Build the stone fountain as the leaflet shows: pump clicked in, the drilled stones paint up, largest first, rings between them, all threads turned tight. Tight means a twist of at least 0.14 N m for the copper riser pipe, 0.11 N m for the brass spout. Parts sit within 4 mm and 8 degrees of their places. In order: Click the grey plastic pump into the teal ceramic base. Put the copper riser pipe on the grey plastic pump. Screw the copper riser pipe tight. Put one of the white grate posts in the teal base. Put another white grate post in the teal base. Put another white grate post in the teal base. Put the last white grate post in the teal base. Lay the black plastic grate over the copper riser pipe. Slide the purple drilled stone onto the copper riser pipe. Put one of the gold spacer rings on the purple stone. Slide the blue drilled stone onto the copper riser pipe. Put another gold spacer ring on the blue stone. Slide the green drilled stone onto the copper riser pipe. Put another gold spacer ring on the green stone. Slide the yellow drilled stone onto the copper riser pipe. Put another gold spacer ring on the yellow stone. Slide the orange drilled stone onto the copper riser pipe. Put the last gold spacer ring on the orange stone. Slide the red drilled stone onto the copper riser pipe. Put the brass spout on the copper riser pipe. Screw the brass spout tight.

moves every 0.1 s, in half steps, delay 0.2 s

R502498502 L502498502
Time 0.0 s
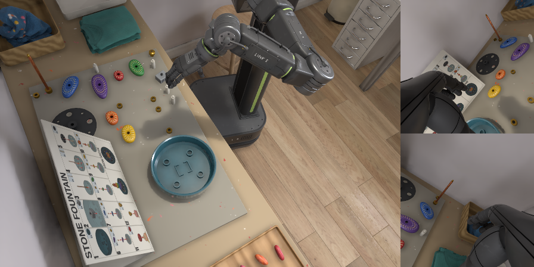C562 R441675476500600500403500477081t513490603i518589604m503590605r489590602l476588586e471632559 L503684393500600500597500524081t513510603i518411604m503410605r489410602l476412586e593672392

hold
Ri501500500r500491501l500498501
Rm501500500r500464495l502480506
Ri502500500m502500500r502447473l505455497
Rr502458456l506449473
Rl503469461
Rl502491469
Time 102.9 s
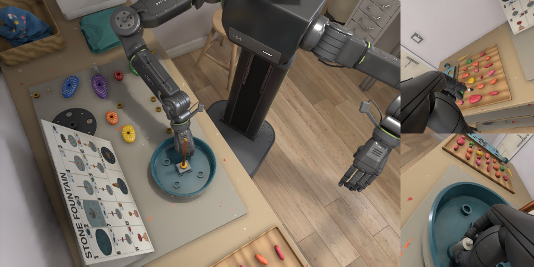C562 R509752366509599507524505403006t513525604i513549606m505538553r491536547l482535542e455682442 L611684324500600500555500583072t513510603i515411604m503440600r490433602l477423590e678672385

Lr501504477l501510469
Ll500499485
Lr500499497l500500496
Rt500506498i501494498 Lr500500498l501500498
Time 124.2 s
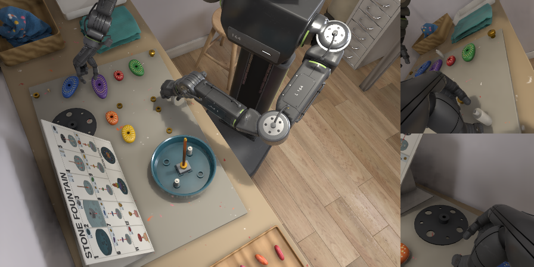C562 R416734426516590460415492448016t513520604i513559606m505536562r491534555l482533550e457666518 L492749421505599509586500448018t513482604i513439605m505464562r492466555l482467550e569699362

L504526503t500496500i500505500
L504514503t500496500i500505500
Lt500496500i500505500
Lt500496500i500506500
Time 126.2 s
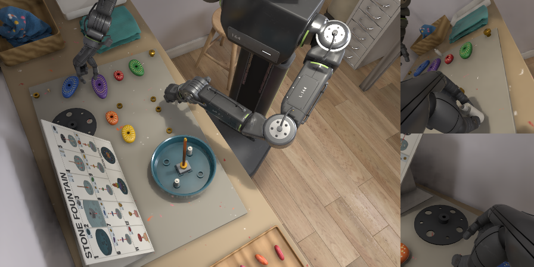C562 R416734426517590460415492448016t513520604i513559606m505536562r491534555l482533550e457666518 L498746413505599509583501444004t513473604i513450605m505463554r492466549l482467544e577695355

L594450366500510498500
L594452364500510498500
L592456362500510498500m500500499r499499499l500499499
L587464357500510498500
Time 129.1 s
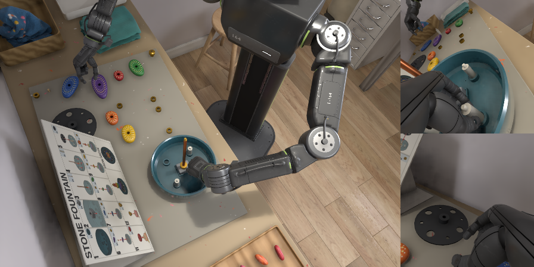C562 R416734426516590460415492448016t513520604i513559606m505536562r491534555l482533550e457666519 L519751346508599506569498428004t513473604i513450605m505462552r491465547l482465543e598692347

L504504501
hold
hold
hold
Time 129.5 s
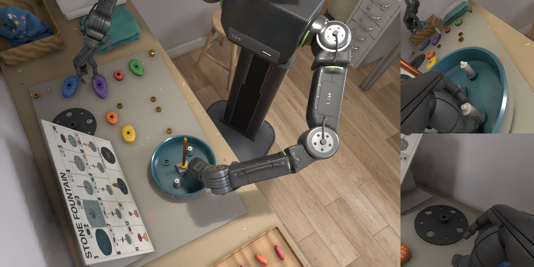C562 R416734426516590460415492448016t513520604i513559606m505536562r491534555l482533550e457666519 L519752346508599506569498428004t513473604i513450605m505462552r491465547l482465543e598692347

Lt501490497i501509497r500499500
Lt501496499i501504499
Lt500501500i500499500r500501500
Li500499500r500501500
Lt500502500i500499500
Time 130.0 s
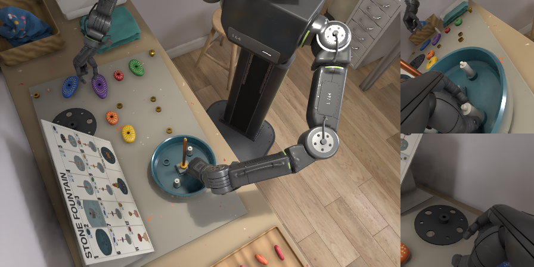C562 R416734426516590460415492448016t513520604i513559606m505536562r491534555l482533550e457666519 L519752346508599506569498428006t513475604i513448605m505462552r491465547l482465543e598692347

Lt500502500i500498500
Lt500505500i500495500m500500501
Li500494500m500501505r500500503l501502502
Lm500502506r500501503l500502505
Lm500501506r500501506l500501503
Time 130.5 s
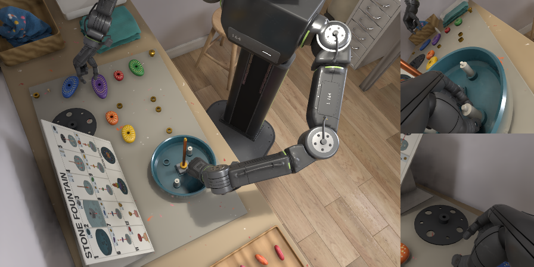C562 R416734426516590460415492448016t513520604i513559606m505536562r491534555l482533550e457666519 L519752346508599506569498428012t513478604i513445605m505463553r491465547l482465543e598692347

Rt500498500i500501500 L502498500i499499500m500500505l500500502
R502502512502502500500t500497500i500502500 L502486500500498500500r500500502l500500501e501488496
R500508528506502501500 L500470498500494500500r500500502l500500501e505480493
R496514556516504502500 L504454501502484500500m500499501l500500501
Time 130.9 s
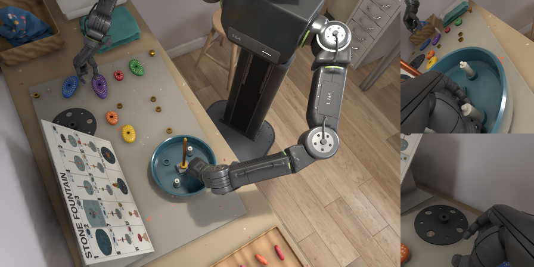C562 R416734426516590460415492448017t513519604i513560606m505536562r491534555l482533550e457666519 L519752346509599506569498428015t513480604i513441605m505464561r492467553l482467547e598692347

R490520581527506506500 L508442501502474500500r500500502l501500501
R487522607537508509500e525492538 L520434503504458501500l501500501
R485524621539508512500e531492539 L532426503506446499500l500500501
R487522617535506511500e531494539 L547428497510432499500l500500502
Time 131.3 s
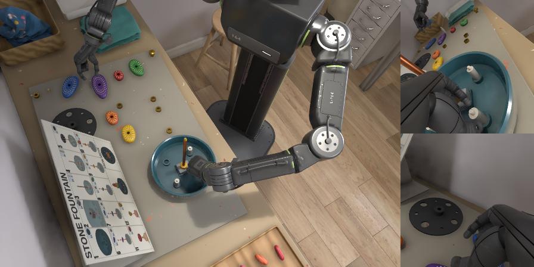C562 R415737435514594468414496449019t513517604i513561606m505536562r491534555l482533550e460664523 L519745346508599507576498435015t513480604i513441605m506463562r492467555l482467548e603688345

R489520606529504510500e528488530 L558434488514424500500
R493522576521502507500e516494518 L566446477516418502500
R497528548515502506500 L572460466518416503500
R501524522 L577472456520416505500
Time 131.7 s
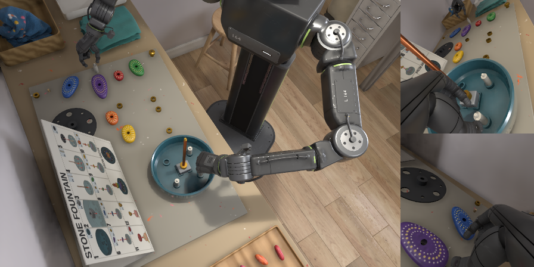C562 R412740454508599485412500452020t513517604i513561606m505536562r491534555l482533550e465662529 L526734345505599514594500466015t513480604i513441605m506463562r492467555l482467550e620682344

L580480449519414507500
L583486441517414508500
R504500503 L584492435517414508500
L583496425515416510500
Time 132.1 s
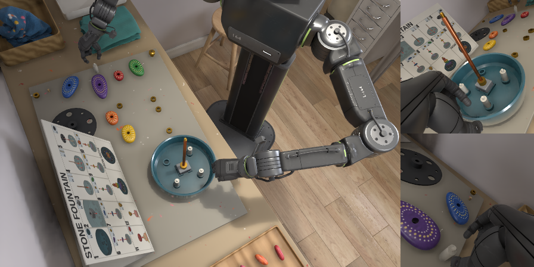C562 R412744458506599490412500452020t513517604i513561606m505536562r491534555l482533550e465663529 L537729338493597523599504513015t513480604i513441605m506463562r492467555l482467550e637678348

L583498417512416512500
L576506410510416514500
L570514407508416513500
L559524409506420513500
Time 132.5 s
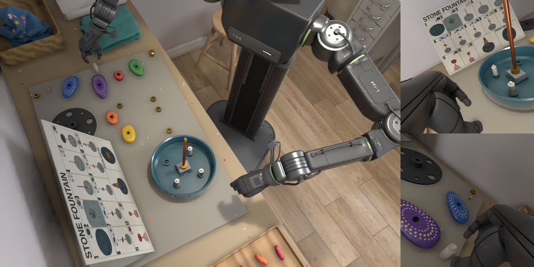C562 R412744458506599490412500452020t513517604i513561606m505536562r491534555l482533550e465663529 L550729326477594524582506557015t513480604i513441605m506463562r492467555l482467550e650676354

L550532416505424511500
L544526430503436510500e505506505
L538516443501448506500e507504505
L530506462501466504500
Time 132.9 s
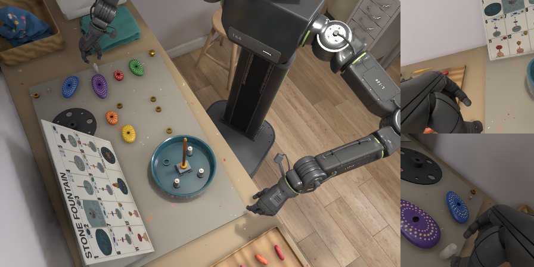C562 R412744458506599490412500452020t513517604i513561606m505536562r491534555l482533550e465663529 L559733310461591513546508589015t513480604i513441605m506463562r492467555l482467550e654677356

hold
hold
hold
hold
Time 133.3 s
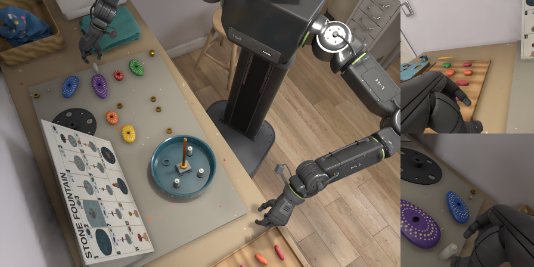C562 R412744458506599490412500452020t513517604i513561606m505536562r491534555l482533550e465663529 L562734305458590507532508594015t513480604i513441605m506463562r492467555l482467550e654677357

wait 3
R502498500 L500500502
hold
hold
R502500500
hold
hold
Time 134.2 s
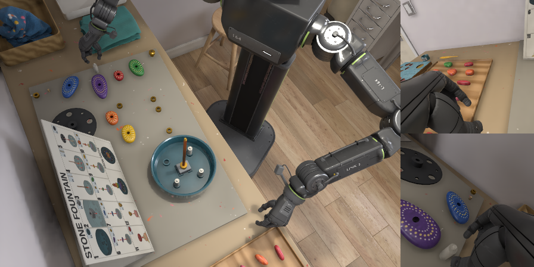C562 R412744458505599491412500452020t513517604i513561606m505536562r491534555l482533550e465663529 L562734305458590507532508594015t513480604i513441605m506463562r492467555l482467550e654677357

hold
R502510498
R503522496
R503534496
R503542496502500502500t500503500i500496499
R505542497t500505500i500494499
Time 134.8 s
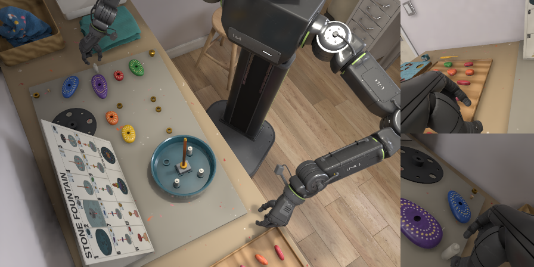C562 R412747458506599490412500452020t513517604i513561606m505536562r491534555l482533550e464664527 L562734305458590507532508594015t513480604i513441605m506463562r492467555l482467550e654677357

R505538497i500495500
R504524499t500504500i500496500
R502512498500498500500t500504500i500496500
R502504500t500504500i500495500
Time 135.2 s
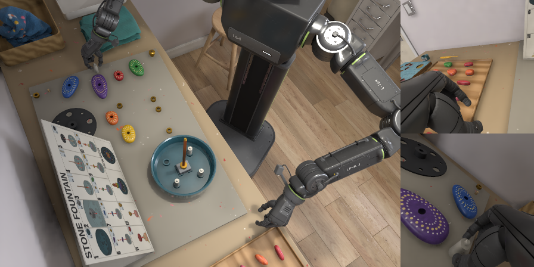C562 R412754457505599491412500452011t513522604i513555605m505536562r491534555l482533550e462666525 L562734305458590507532508594015t513480604i513441605m506463562r492467555l482467550e654677357

Rt499504500i500496500
Rt499504500i500495500
Rt500502500i500499500
Rt501503499i501495499
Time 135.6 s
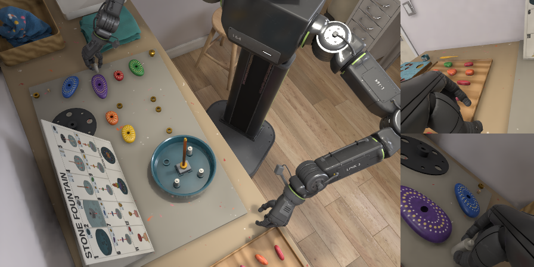C562 R412754457505599491412500452006t513526605i513552606m505536562r491534555l482533550e461666524 L562734305458590507532508594015t513480604i513441605m506463562r492467555l482467550e654677357

Rt501508498i501491497m500500498r500500498l501500498
Rm500500497
Rt501510497i502490497r500500498
Rm500500497r500500498l501500498
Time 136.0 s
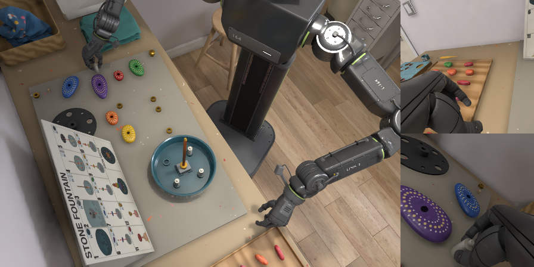C562 R412754457505599491412500452005t513526604i513550605m505536560r491534553l482533548e461666524 L562734305458590507532508594015t513480604i513441605m506463562r492467555l482467550e654677357

Rr500500498
R502494500m500500497r500500498l501500498
R502480498i501489496r500500498l500500498
R507462491500498500500t501510497m500500497r500500498
